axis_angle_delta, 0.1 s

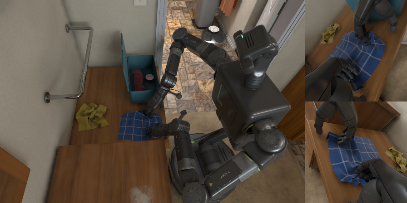R 356 -217 17, -4 -3 -100, 87 50 -4, 68, tips 15 6 124, 21 88 126, 4 89 125, -12 88 121, -27 89 109. L 367 -59 16, -4 3 -100, -77 64 5, 50, tips 15 -14 124, 22 -80 125, 4 -79 125, -13 -80 122, -28 -82 109. Base. Camera 552 433 1021, -15 -58 -80, -98 21 3

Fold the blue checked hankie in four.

right position: -0.8 -0.3 -0.2; rotation: -0.06 0.34 -0.94 1.5; gripper: 6.6; thumb: 0.0 0.0 0.0; index: 0.0 0.0 0.0; middle: 0.1 -0.1 0.1; ring: 0.0 -0.1 0.1; little: 0.0 0.1 0.0
left position: -0.8 0.4 -0.2; rotation: 0.46 0.25 0.85 1.1; gripper: 5.0; thumb: 0.0 0.0 0.0; index: -0.1 0.2 0.0; middle: 0.0 -0.1 0.1; ring: 0.0 0.0 0.0; little: 0.0 0.0 0.0
base: 0.0 0.0 0.0
